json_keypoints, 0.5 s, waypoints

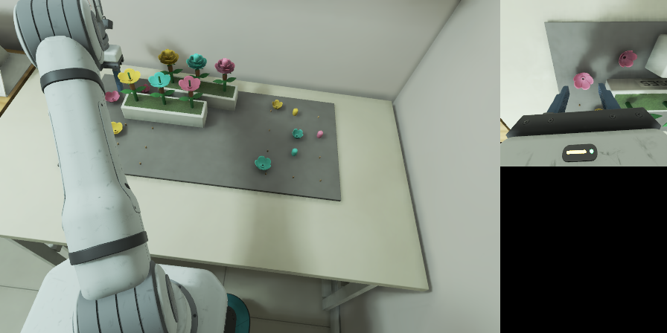R 664 293 66, -14 -1 -99, 8 -100 0, 56. Base. Camera 13 -130 738, 54 -2 -84, 9 -99 8
{"arm": {"points": [681.0, 294.6, 184.4, 660.8, 331.2, 65.7, 667.0, 255.5, 65.6]}, "base": [0.0, 0.0, 0.000]}

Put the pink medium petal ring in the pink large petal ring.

{"arm": {"points": [679.7, 294.2, 155.2, 660.5, 329.5, 36.4, 666.5, 256.8, 36.2]}, "base": [0.1, 0.0, 0.000]}
